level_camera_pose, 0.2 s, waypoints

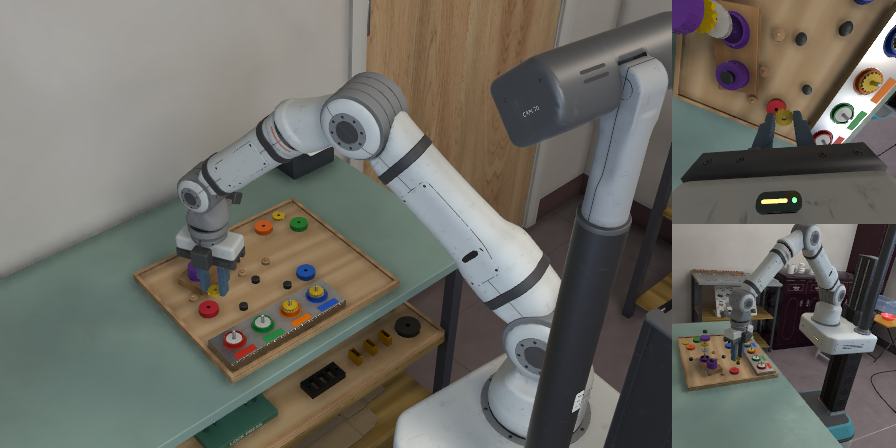R -215 1084 1167, -1 100 0, 94 1 -34, 26. Base. Camera 1161, 0 63 78, 100 0 0
R446771542499600500594501466026 B500500500

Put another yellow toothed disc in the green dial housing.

R457771536499600500598501482020
